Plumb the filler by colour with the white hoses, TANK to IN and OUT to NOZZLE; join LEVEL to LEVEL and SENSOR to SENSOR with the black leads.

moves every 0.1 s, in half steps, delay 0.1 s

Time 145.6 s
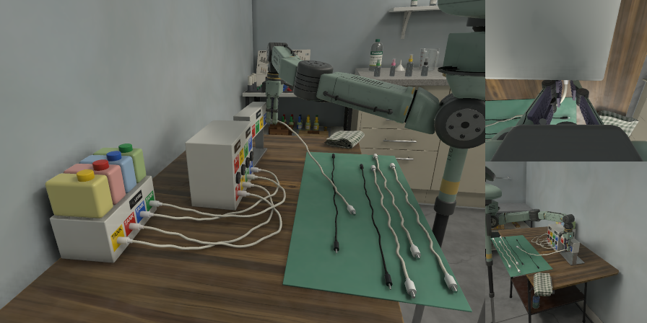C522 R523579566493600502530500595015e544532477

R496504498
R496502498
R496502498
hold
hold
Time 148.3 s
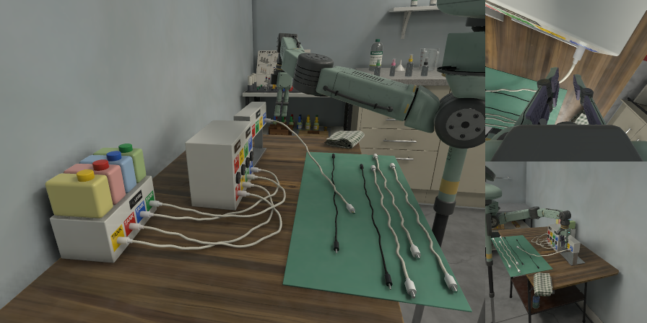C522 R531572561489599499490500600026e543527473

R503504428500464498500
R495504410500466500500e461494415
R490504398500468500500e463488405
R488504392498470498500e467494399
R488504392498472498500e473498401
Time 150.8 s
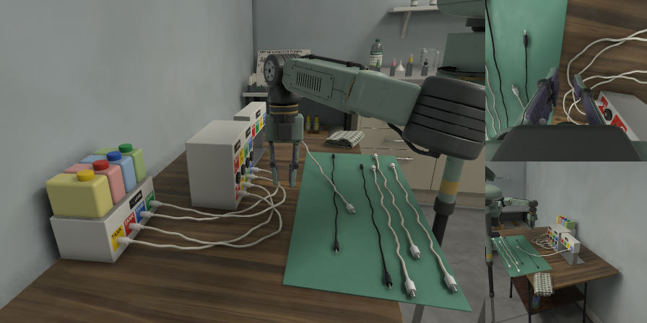C522 R518582421500599490400500504026e568529352

R491558412500484500500e555530460
R493558426500488500500e547528468
R494544446498490502500e533520479
R495530464
hold
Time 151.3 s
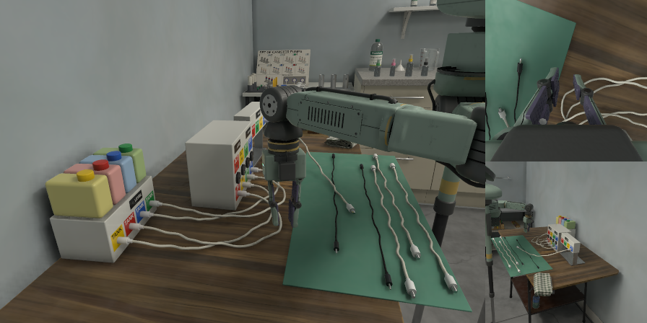C522 R517595404501599490400500494026e578535345

R500504496
R500500500500500500500
hold
B499499500
B492495500
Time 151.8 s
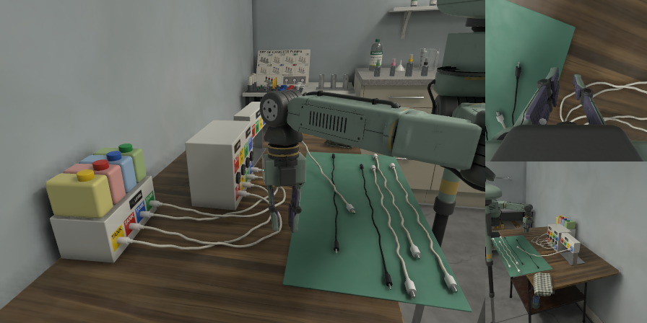C522 R517596403501599490400500493026e579536344

B481488500
B470481499
B461475499
B454471499
B449469499
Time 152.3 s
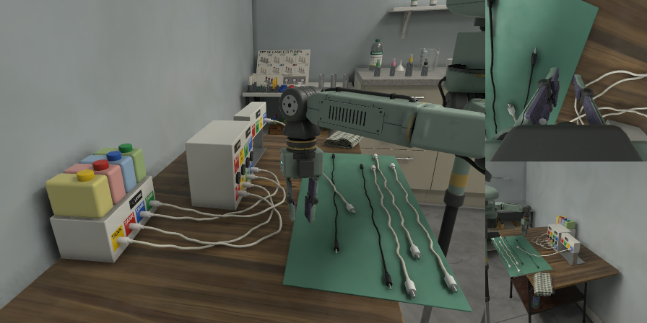C522 R530596413501599490400500494026e590536353

B447467499
B446467499
B448468499
B454471499
B460474499
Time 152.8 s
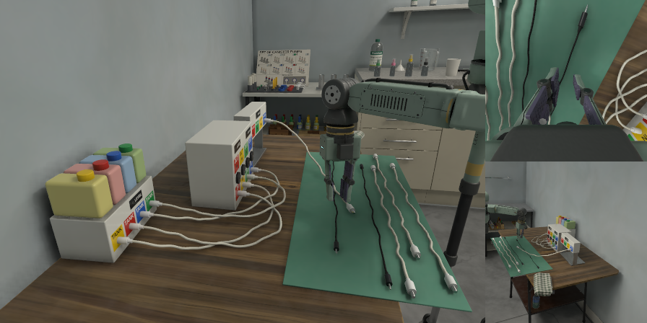C522 R558596436500599489400500494026e621536377

B469480499
B478487500
B490494500
hold
hold
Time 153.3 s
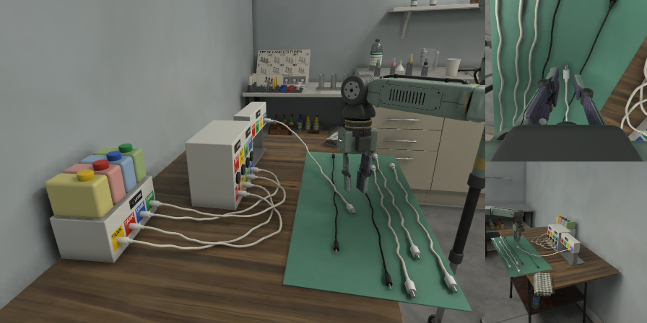C522 R568595444500599489400500494026e630536385

hold
hold
hold
hold
R502526514
R501552528500498500500
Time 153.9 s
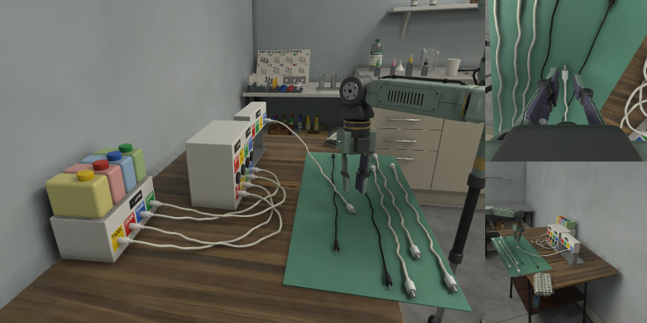C522 R567596444500599490400500494026e629536385

R501562532
R501556528500498500500
R501546516
R500534506e494508504
R500518502e498502502
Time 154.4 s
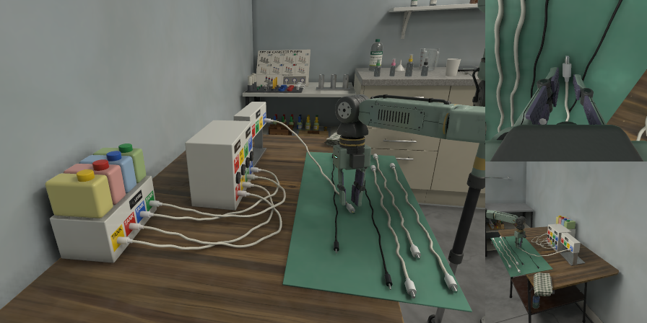C522 R567610450501599489400500493026e624544387

hold
hold
R500502500500500500474
hold
hold
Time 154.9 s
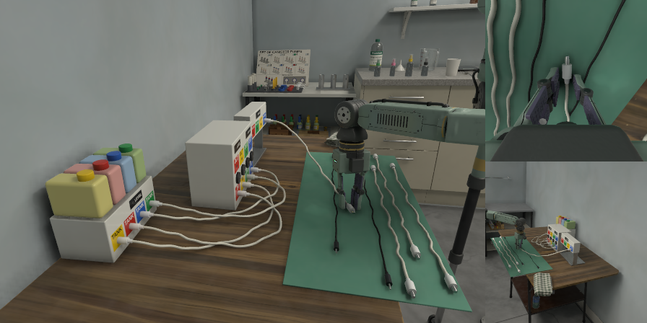C522 R568612450501599489400500493024e624544387

hold
hold
R500500500
hold
hold
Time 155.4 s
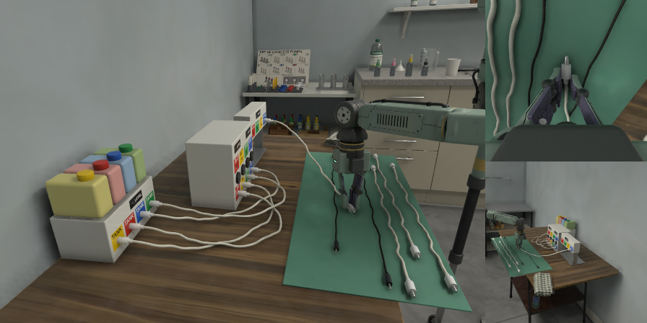C522 R567612450501599489400500493014e624544387

R500494500
R500468500
R498438500500502500500
R492414508500508500500
R483406517500516500500e483452515
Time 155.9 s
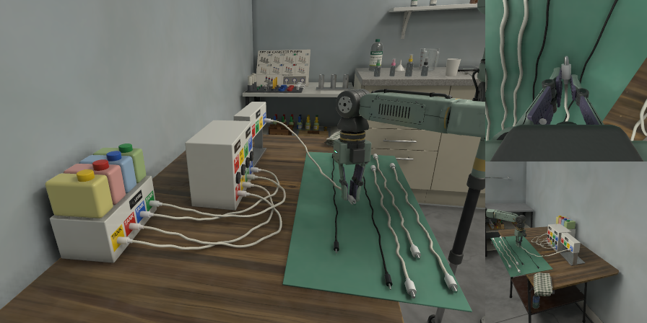C522 R567603451500599490400500494014e624541387

R473430529500526500500e469458525
R465458539500534500500e457482531
R460476545500538500500e453496532
R460484545500538500500e455494534
R460484543500538500500
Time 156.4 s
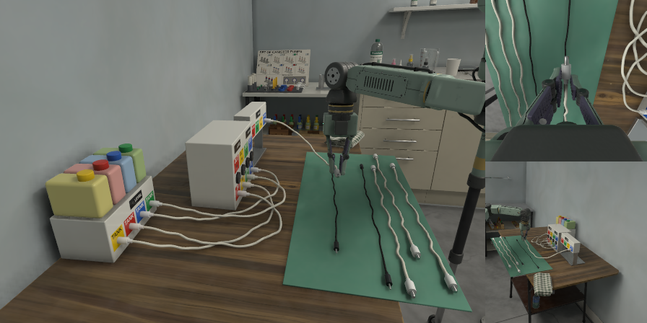C522 R558588461498599490403500525014e613533395

R460484545500540500500
R460486545500540502500
R460486545502538502500
R460484543502536500500
R460484543500538500500e467494537
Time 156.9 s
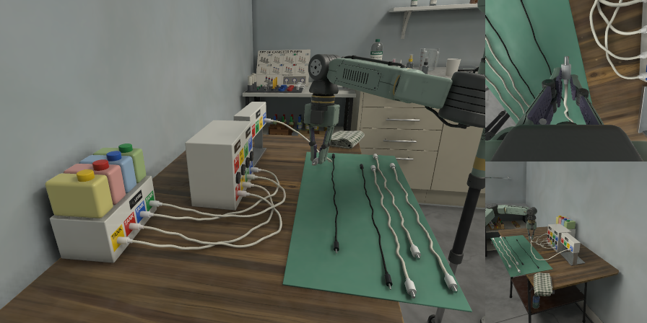C522 R548584472495599491416500555014e605533403

R460486545500538502500e467492541
R460486545500538502500e471496537
R460486545502538502500e471498539
R460484543502538500500e473496539
R460484543500538500500
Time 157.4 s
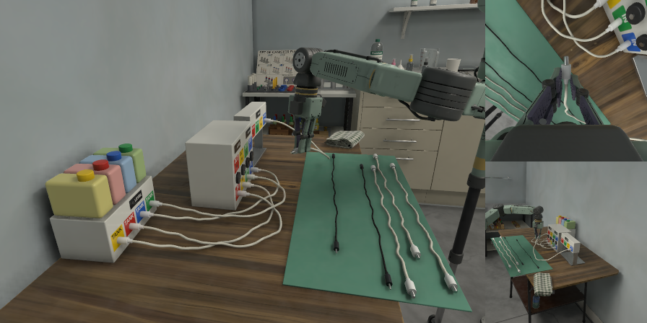C522 R537580484492599494441500581014e596532414

R462486543500538502500
R465488541500540502500
R467490535500538502500
R471496529502538502500
R475500523502538500500
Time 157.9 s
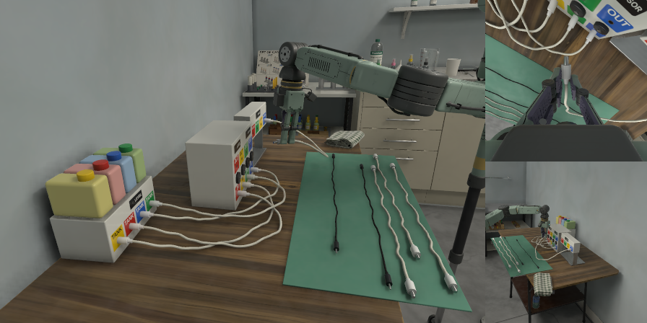C522 R528577494490599497473500596014e589532425

R481506517500538500500e491500518
R486510514500538502500
R488514506500538502500
R488516504500536500500
R480518505500534500500
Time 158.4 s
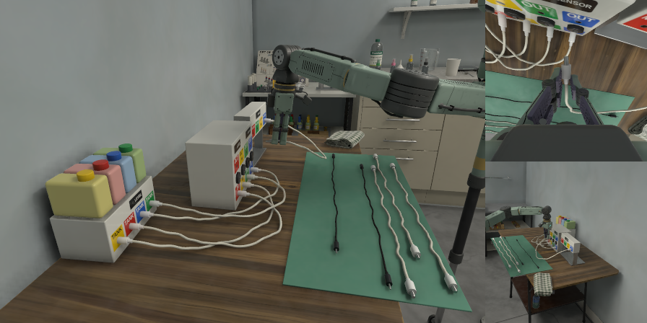C522 R523579498490599501509500600014e587534429

R472518509500528500500
R464520511500516500500
R462516509
R476508505
hold
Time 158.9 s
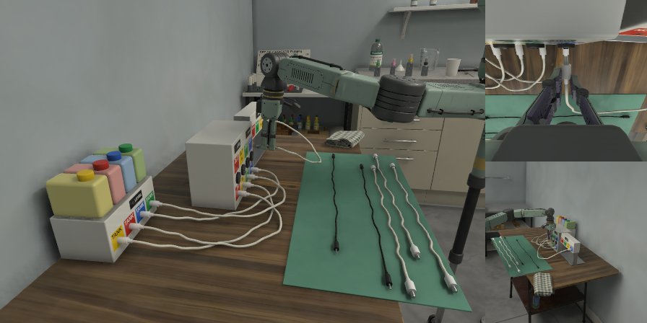C522 R515584500490600502525500597014e584537434

hold
hold
hold
hold
R488498504500500498500
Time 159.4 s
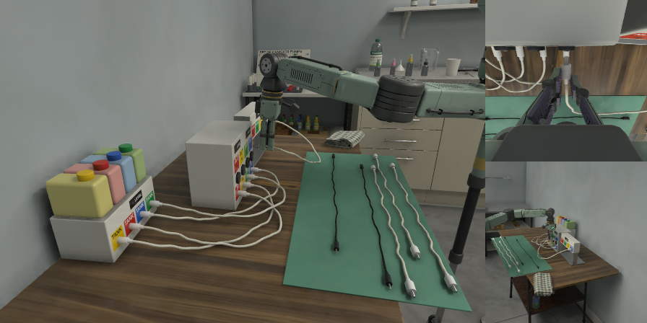C522 R514584500490599502525500597014e583538435

R480498507
R480498507
R482500505e495492518
R466500509e489492538
R451502514500500500500e486500554
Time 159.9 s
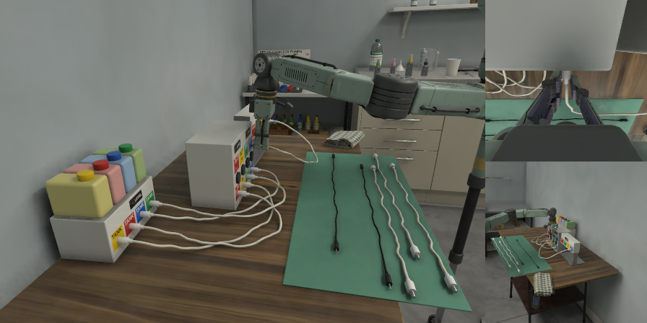C522 R510583501491600502525500597014e582537439

R470502509e493498528
R492500500
R500500494
hold
R500498496
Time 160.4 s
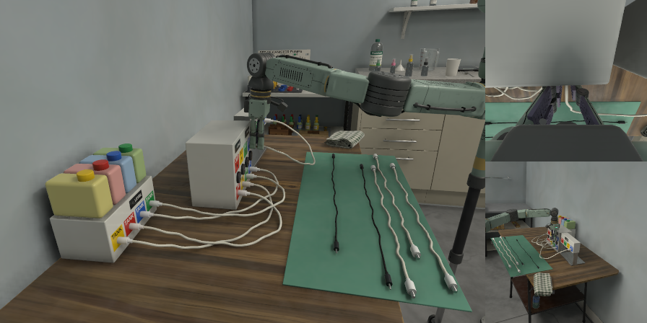C522 R507584503492600502525500597014e581536444

hold
hold
R500500500500500500500
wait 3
R500500498500500500512
hold
hold
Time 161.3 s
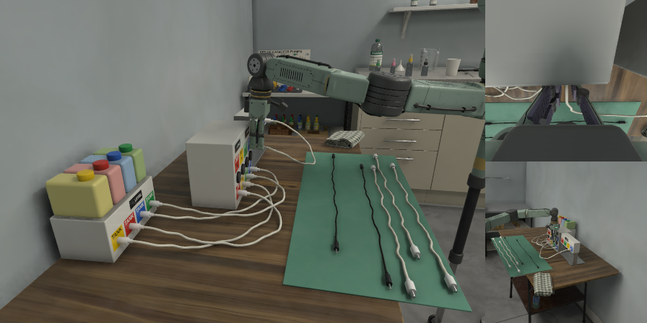C522 R507584503492600502525500597018e581537444

hold
R506490498
R518464493500496500500
R534450487500490500500
R551464486500478500500
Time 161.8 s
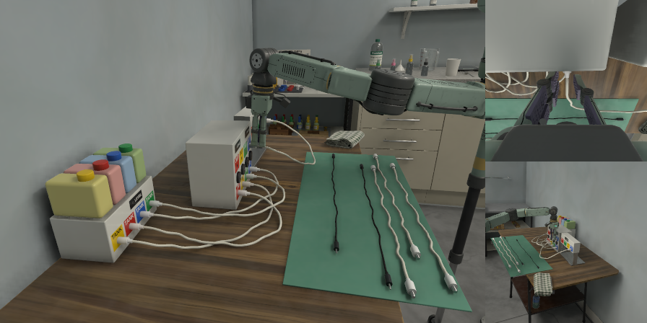C522 R510578501491600502522500598026e582534441

R559482484500466500500e520484449
R559496482500462500500e520484453
R559500474500460498500
R555502460500462498500
R552502440500464498500
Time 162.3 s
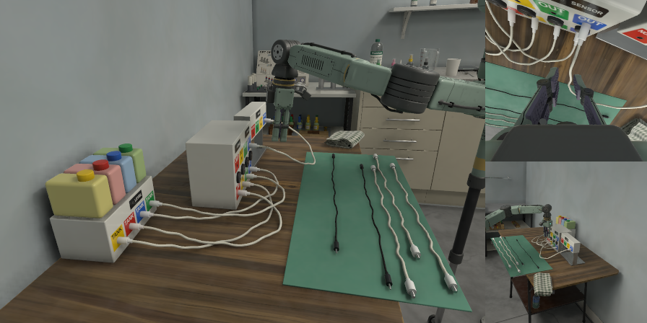C522 R524575496490600499492500600026e587531429

R547504416500466498500
R539504401500468498500e551498422
R536504397498470498500e557496424
R536504395498470498500e561498428
R536504393500470498500e564504430
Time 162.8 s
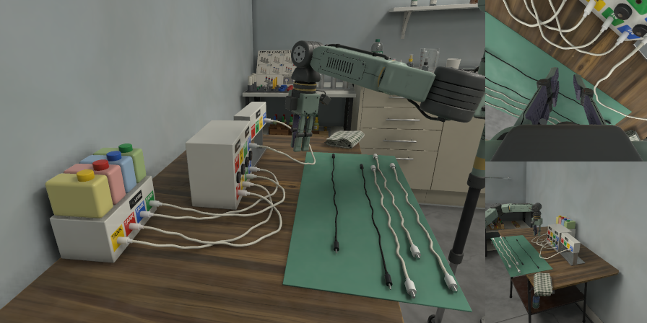C522 R536576472491599496462500593026e599531410

R536504395500470500500e568504434
R538504395500472500500e570508438
R536504397500472498500e568508446
R536504395498470498500e570504452
R536504395498470498500e572502456
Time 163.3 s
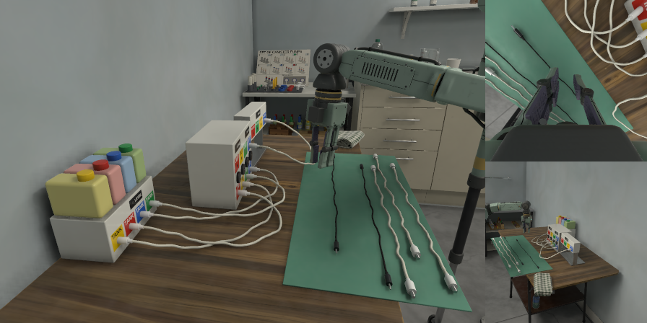C522 R546577444492600494439500579026e618533392

R536504395500470500500e573504461
R536504395500472500500e569506466
R538504395498472500500e569506470
R536502395498470500500e569504474
R536504397500472500500e563504480
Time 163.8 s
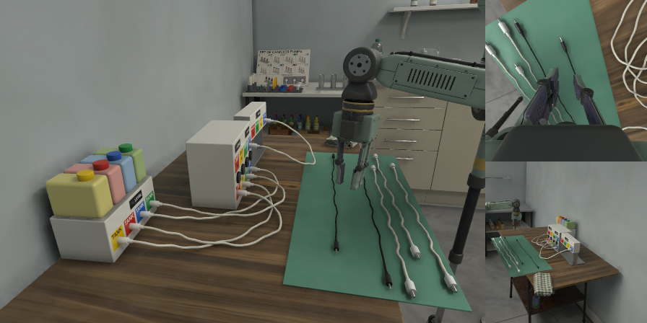C522 R556578415494599492420500559026e637534382

R536504397500472498500e559504484
R536506397498472500500e559506486
R536512397498472500500e554510488
R533526401500474500500e550516490
R531542405500478500500e546522492
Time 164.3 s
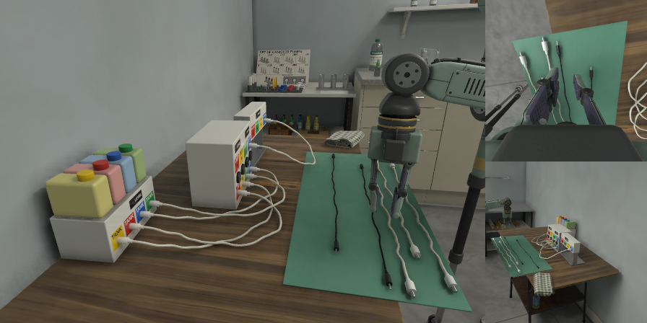C522 R565580388496599491407500537026e654536377

R529560415498484500500e538530493
R524564429498488500500e530532495
R518552449498492500500e522528497
R513534466500494500500e512514498
R504514486e502502500
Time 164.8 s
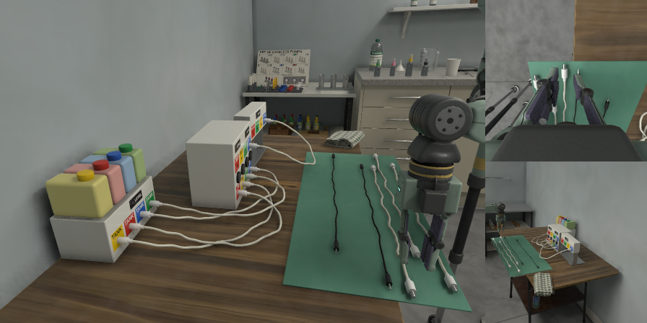C522 R572595369497599490403500525026e663544375

Re500500500
R500500502498500500500
R500498500
hold
R502510506
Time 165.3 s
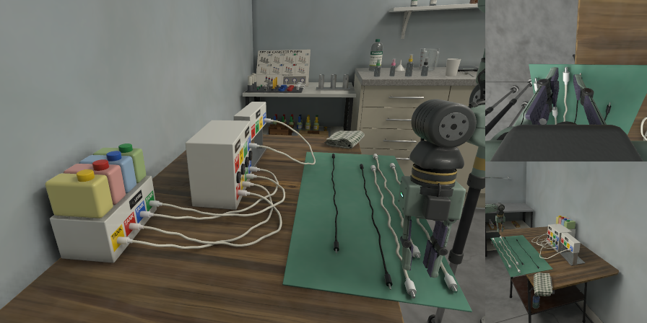C522 R572596368497599490403500524026e664544375

R505534522
R509554532500502500500
R509560534
R509554528
R505542516
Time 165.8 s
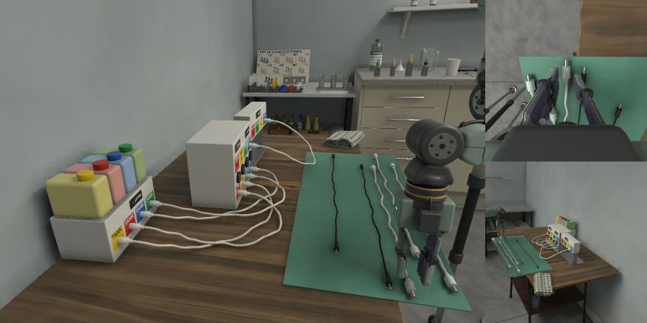C522 R574607374497599490403500525026e666550375

R502530504e502508500
R500514500
hold
hold
R498502500500500500474
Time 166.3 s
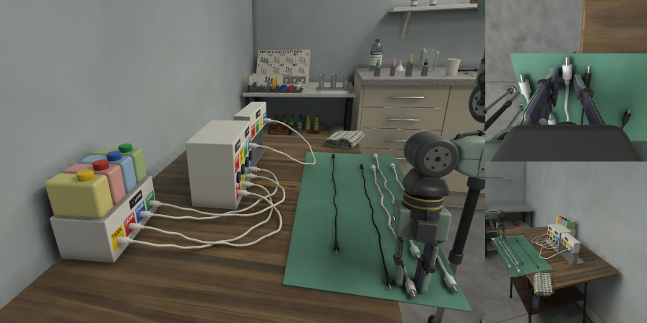C522 R575612375497599490403500525026e666552375

hold
hold
hold
R500502500
hold
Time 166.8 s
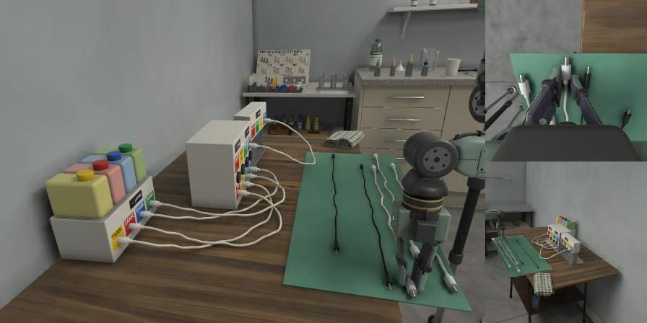C522 R574612375498599490403500525015e666553375

hold
hold
R500490500
R500460500
R498428504500502500500
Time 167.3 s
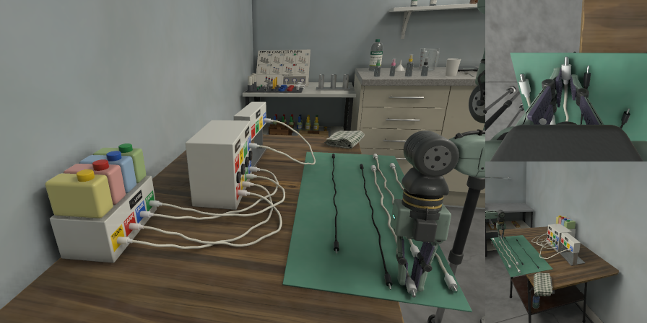C522 R574608375497599490403500525014e666551375

R491410516500506500500e486454500
R479414535500512500500e474452503
R462440561500522500500e454466504
R451464582500528498500e442484506
R445474592500532498500e432480510
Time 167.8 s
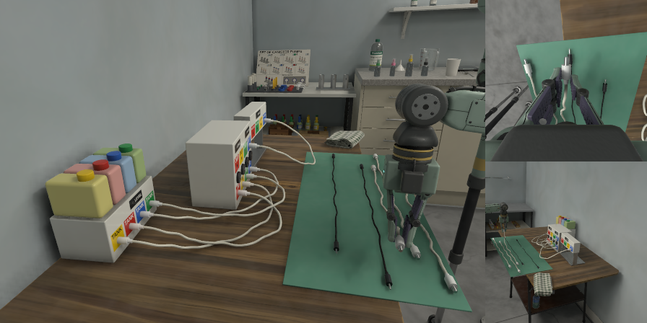C522 R567590388496599490408500539014e657542376

R445484596502534500500e427488513
R445486592502532500500e431490516
R445484594502532500500
R445484594500532502500
R443484594500534502500
